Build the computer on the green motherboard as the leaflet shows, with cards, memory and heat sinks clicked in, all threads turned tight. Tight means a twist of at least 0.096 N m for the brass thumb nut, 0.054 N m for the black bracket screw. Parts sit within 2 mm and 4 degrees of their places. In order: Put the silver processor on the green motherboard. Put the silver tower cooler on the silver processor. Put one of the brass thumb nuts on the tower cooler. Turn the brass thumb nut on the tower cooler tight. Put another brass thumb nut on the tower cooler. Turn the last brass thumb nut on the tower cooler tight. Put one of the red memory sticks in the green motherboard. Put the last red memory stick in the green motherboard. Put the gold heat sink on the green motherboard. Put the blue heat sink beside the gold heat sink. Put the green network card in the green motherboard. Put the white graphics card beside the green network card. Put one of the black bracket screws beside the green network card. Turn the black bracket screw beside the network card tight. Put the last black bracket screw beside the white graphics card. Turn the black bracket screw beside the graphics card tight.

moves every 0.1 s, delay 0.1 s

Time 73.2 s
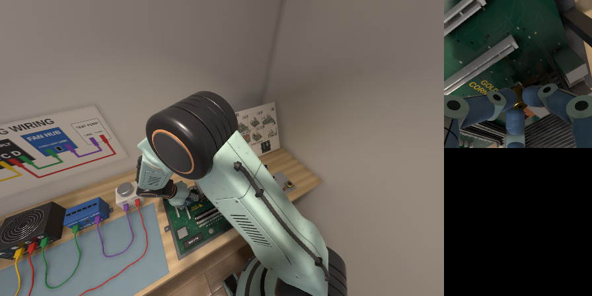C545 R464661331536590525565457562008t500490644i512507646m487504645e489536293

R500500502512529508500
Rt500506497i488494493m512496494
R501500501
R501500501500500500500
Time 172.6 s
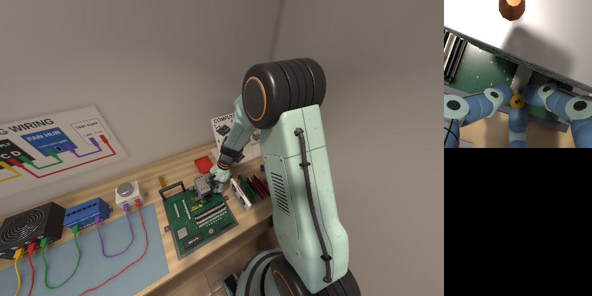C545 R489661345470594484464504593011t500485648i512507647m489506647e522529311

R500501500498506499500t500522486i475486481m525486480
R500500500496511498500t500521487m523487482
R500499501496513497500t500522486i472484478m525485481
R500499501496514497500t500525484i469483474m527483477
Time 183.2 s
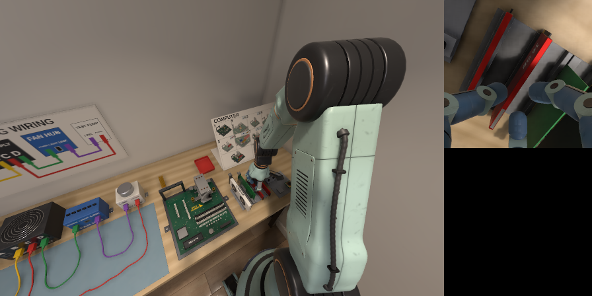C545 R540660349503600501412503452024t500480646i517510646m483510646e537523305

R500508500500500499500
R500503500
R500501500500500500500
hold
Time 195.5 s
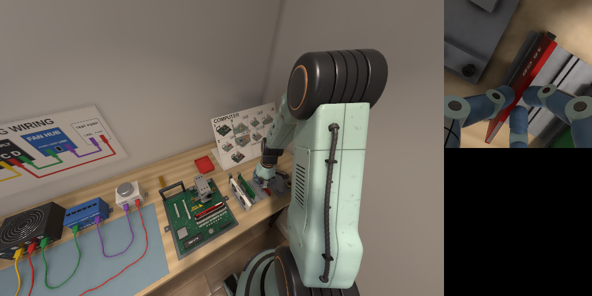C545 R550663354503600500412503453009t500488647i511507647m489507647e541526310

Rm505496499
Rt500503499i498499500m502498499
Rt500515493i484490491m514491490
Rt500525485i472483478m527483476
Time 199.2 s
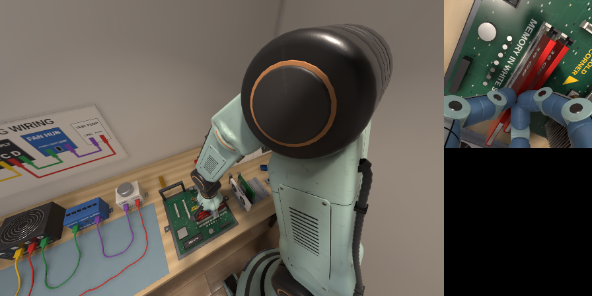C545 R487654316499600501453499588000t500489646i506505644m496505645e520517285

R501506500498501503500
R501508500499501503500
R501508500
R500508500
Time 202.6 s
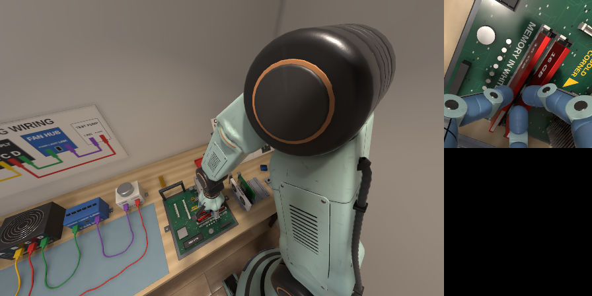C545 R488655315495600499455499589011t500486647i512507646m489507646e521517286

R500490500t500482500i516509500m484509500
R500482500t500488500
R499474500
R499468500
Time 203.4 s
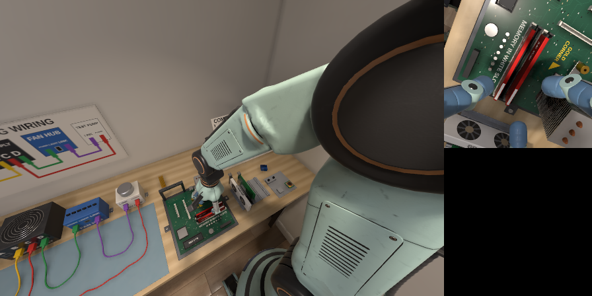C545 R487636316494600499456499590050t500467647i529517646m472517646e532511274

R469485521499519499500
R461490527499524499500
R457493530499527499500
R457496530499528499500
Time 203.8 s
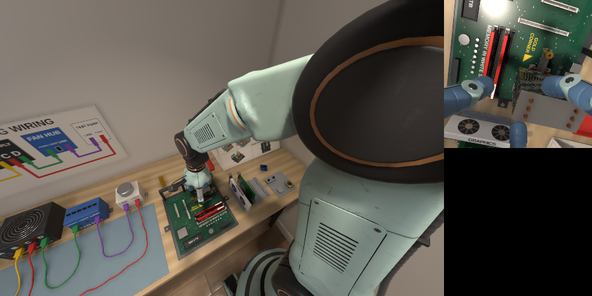C545 R472628326496600499487501599050t500467647i529517646m472517646e524514281

R456498530499528499500
R457504529500528499500
R459512528500526499500
R462522526500524500500
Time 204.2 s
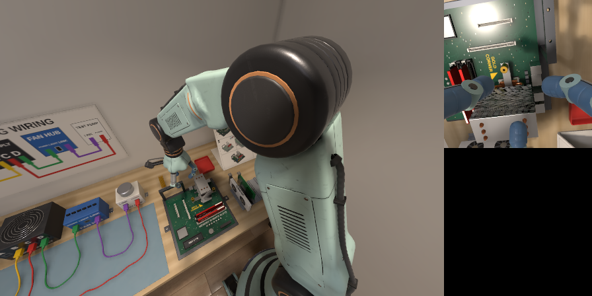C545 R456628338498600498523502597050t500467647i529517646m472517646e513520289

R464530525501523500500
R466534524501523500500
R466537524501523500500
R466537524500522500500
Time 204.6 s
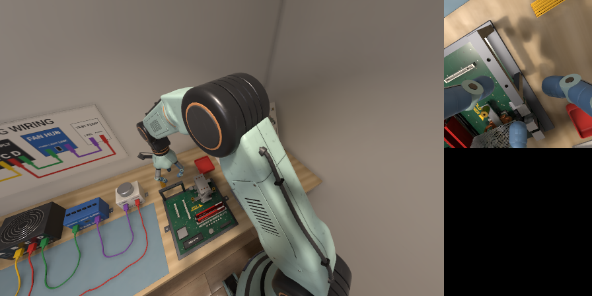C545 R440639349499600499556502583050t500467647i529517646m472517646e498533300

R466536523501522500500
R469533521501520500500
R473529519501517500500
R480521514501512500500
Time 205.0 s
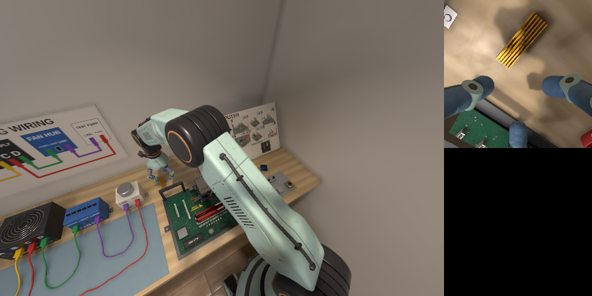C545 R424656360501600499582500558050t500467647i529517646m472517646e483557311

R488514509501508501500
R494507504501504501500
hold
hold
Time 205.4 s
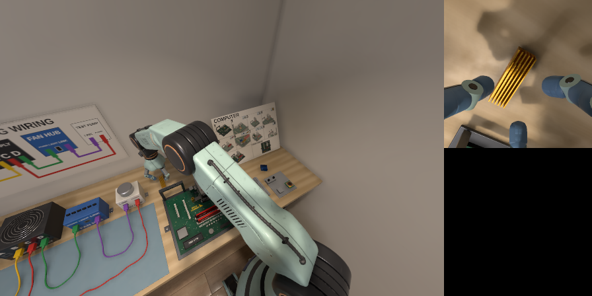C545 R420661363500600499587500549050t500467647i529517646m472517646e480562313

hold
R501505500
R501511499
R500516499
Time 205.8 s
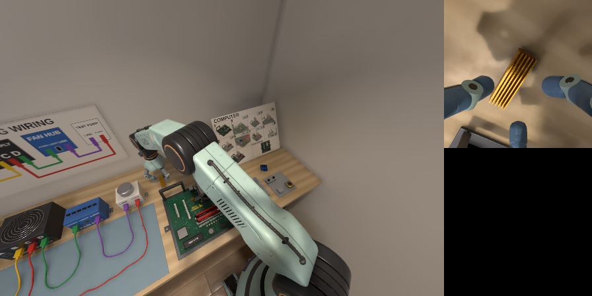C545 R420661363500600500587500549050t500467647i529517646m472517646e480562313

R500518499
R500514499
R500508500
R500504500
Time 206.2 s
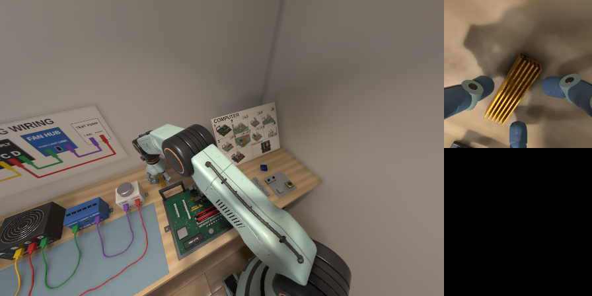C545 R420668363500600500587500549050t500467647i529517646m472517646e479566314

hold
hold
hold
Rt500505500i496498500m504497500
hold
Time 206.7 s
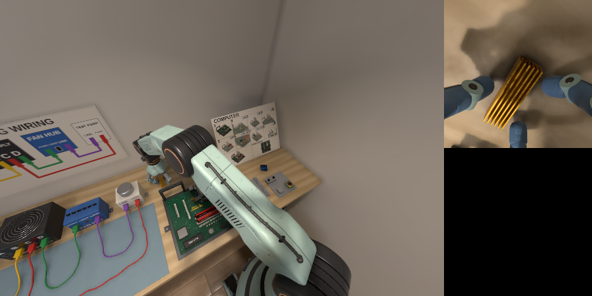C545 R420669363500600500587500549050t500467647i529517646m472517646e479566314

Rt500505500i496498500
Rt500505500i496498500m504498500
Rt500505500i496498500m504498500
Rt500505500i496498500m504498500
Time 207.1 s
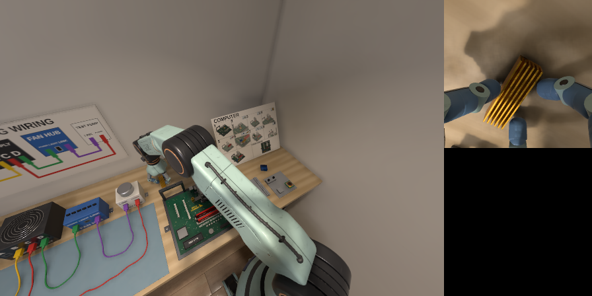C545 R420669363500600500587500549037t500474647i524514646m476514646e479566314

Rt500505500i496497500m504498500
Rt500501500i496497500m504498500
Ri496497500m499500500
Ri496497500
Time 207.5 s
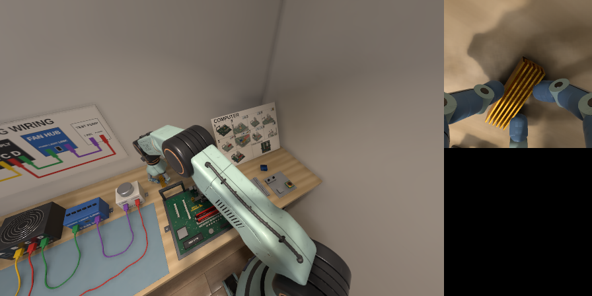C545 R420669363500600500587500549031t500476647i520512647m480512647e479566314

Ri495497500
Rt500507498i493495497m507496498
Rt500519491i480487487m522487488
Rt500529484i470480476m533481477
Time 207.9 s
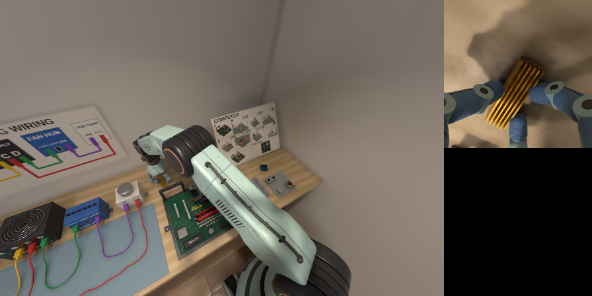C545 R420669363500600500587500549026t500477647i515511647m482512646e479566314

Rt500532480i471478474m529480476
Rt500533480i478479479m520481482
Ri477480478
Rt500531482m519479483
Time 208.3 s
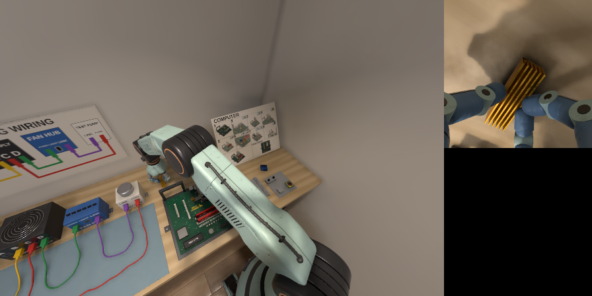C545 R420669363500600500587500549014t500479646i505511642m494511641e479566314

Rm523480479
R500498500
R500494500
R500487500
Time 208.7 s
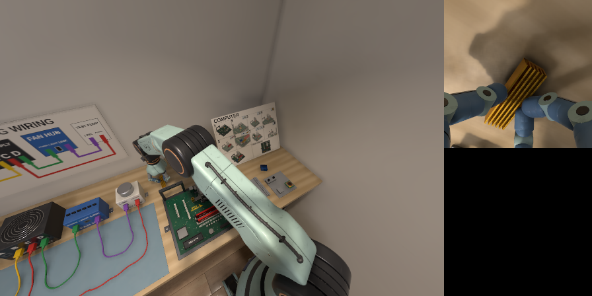C545 R420668363500600500587500549013t500480646i503511642m493511642e479566314

R500478500
R500470500
R501466499500499500500
R504467494500496500500
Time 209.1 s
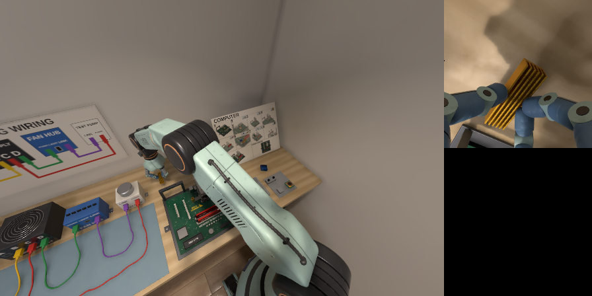C545 R420658362500600500587500550013t500480645i503511642m493511642e481561312

R509470487500492500500
R516474478500486500500
R522479470500481500500
R526481464500477499500
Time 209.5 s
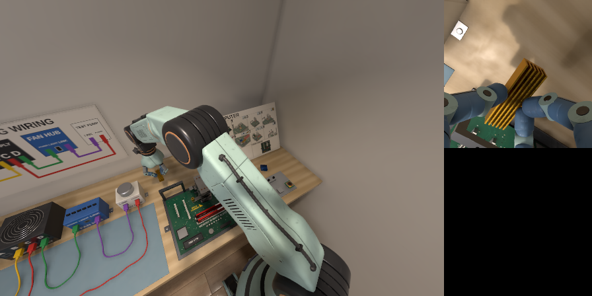C545 R426645353499600500575500566013t500480645i503511642m493511642e488544305

R528483461500476499500
R528484460499475499500
R528485461499475499500
R528489461499475500500
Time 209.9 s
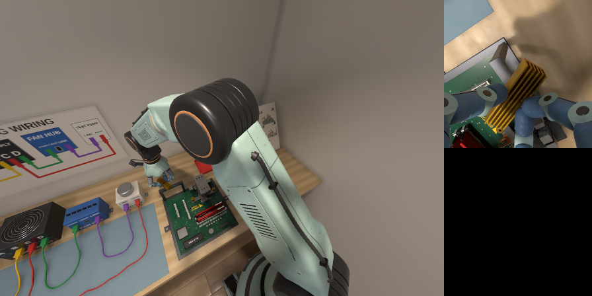C545 R437639339500600501550500586013t500481645i503511642m493511642e496532297

R528496462499475500500
R526506463499476499500
R526515463499477499500
R526522464499477499500
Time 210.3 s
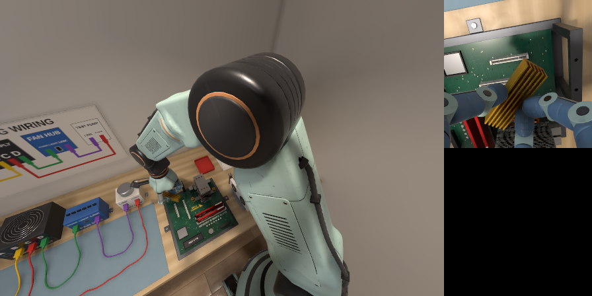C545 R448639322500600500516500599013t500481645i503511642m493511642e506523287

R525524465500477500500
R525525465500478500500
R526525465499478500500
R524524467499479500500
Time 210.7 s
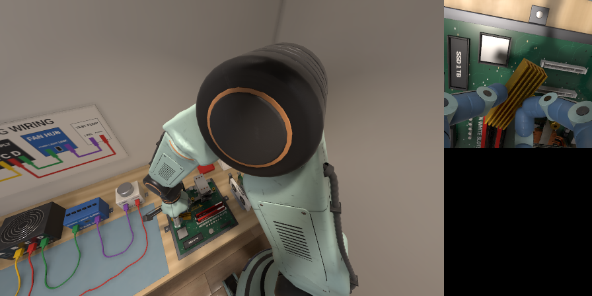C545 R461651305500600500477500597013t500481645i503511642m493511642e509519282

R522522469500480500500
R519519474500484500500
R513513482499489500500
R506506491499494500500
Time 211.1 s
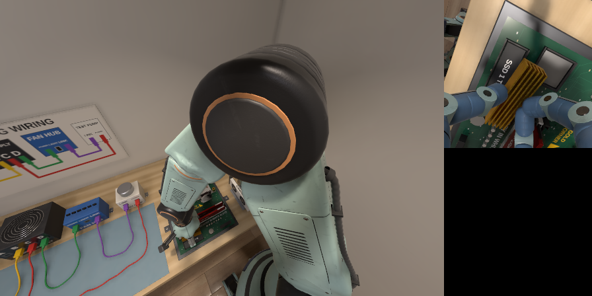C545 R468659295499600500456499590013t500481645i503511642m493511642e508519281

R503502496
hold
hold
hold
R499503500500498499500
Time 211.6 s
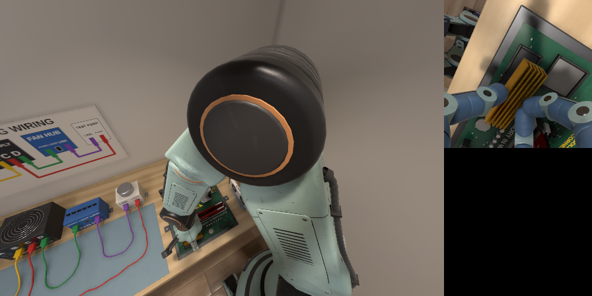C545 R469660293499600500453500588013t500481645i503512642m493511642e507520281

R499505499500497499500
R499508499500496499500
R500509499
R500508499500498500500
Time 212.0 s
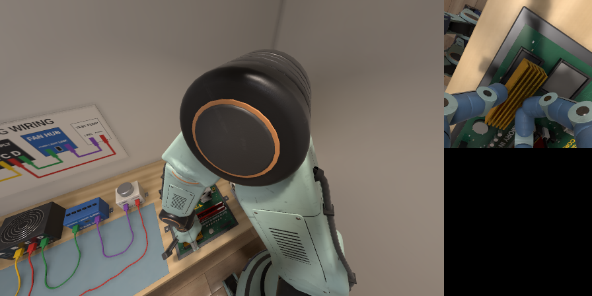C545 R469662293501600500449501586013t500481645i503512642m493511642e504522282

R500507499
R500507500
R500508500
R500509500
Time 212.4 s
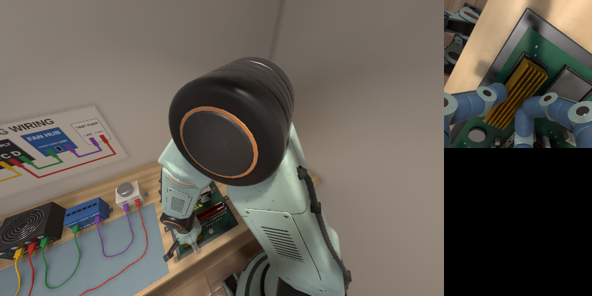C545 R469665292500600500448500585013t500480645i503511642m493511642e502523283

R500511500
R500512500
R501513501500500499500
R501513501
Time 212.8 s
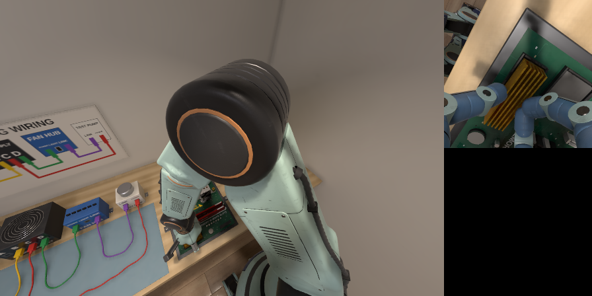C545 R468665292500600500448500585013t500480645i503511641m493511642e501523283

hold
Ri480479480m522480480
hold
hold
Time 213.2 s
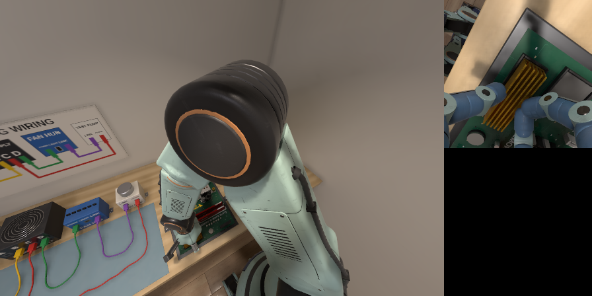C545 R468666293500600501448500586013t500479646i503511640m494510641e501523283

R501508501
R501504501
R501501501
R501498501
R500497501
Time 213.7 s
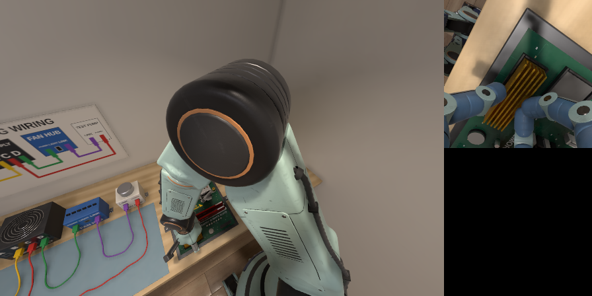C545 R469665292501600501448500586013t500479646i503511641m494510641e502523283

Ri479479479
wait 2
Rt500517492i488489491m512489491
Rt500501500i499500500m501500500
Rt500498500i502501500m498501500
Rt500496499i503502500m497502500
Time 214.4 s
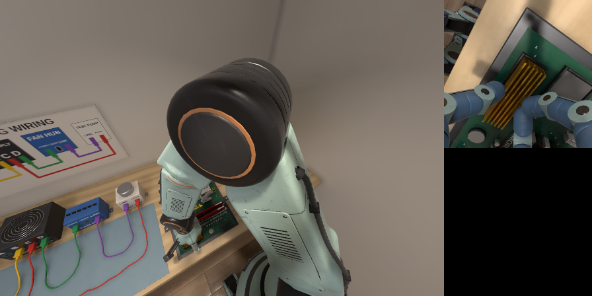C545 R469665292501600501448500586016t500477647i505511642m492510642e502522282

Rt500492499i512505501m490505501
Rt500491500i515505503m488504503
Rt500497501i515503504m488503504
Ri511501503m491501503
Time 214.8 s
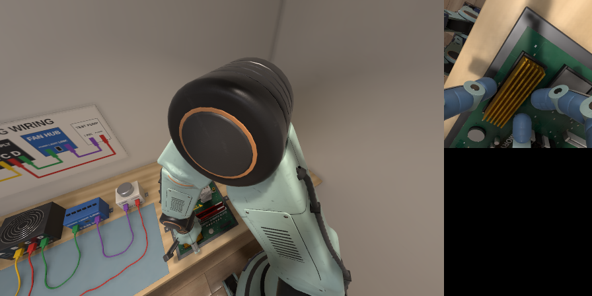C545 R469665292501600500448500586037t500468646i519515644m480515645e502522282

Rt500502500
Ri504500501m497500501
hold
Rm499500500
Rm499500500
R500499500t500494500i506503500m494503500
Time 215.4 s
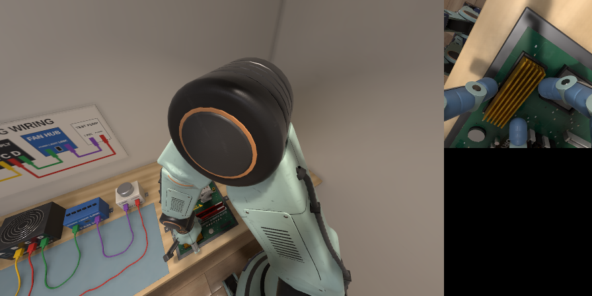C545 R469665292501600500448500586043t500470646i525515646m475515647e502522282

R500497500
R501491500t500495500
R501484500
R504479504
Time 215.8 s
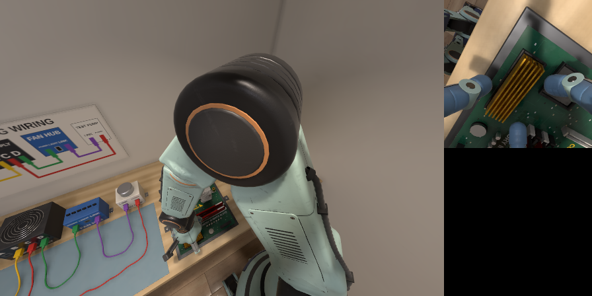C545 R469662292501600500448500586055t500464647i531518646m470518647e504521281

R509476509
R517477518500499500500
R526481526
R532484532500499500500
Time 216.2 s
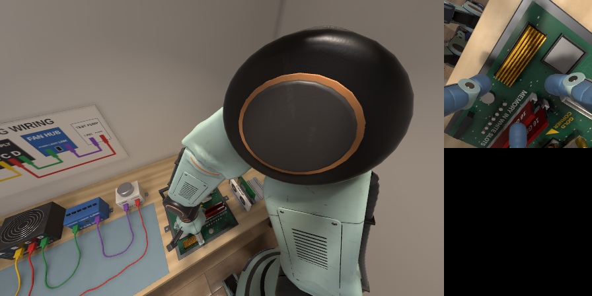C545 R475652298500600500447500585056t500464647i531518646m469518647e515516279

R535486535500498499500
R537486537
R538486538501499499500
R538486538501498499500
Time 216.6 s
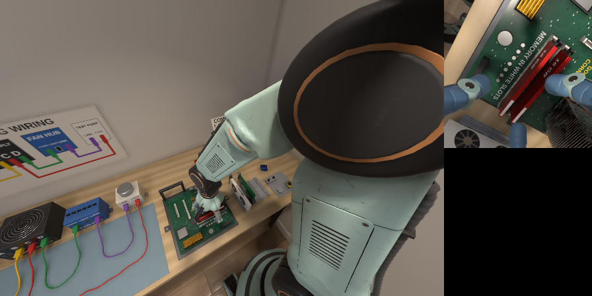C545 R490645313500600499446501584056t500464647i531518646m469518647e526513278

R537487537
R537488537501499499500
R537489538501499499500
R538494538500498499500
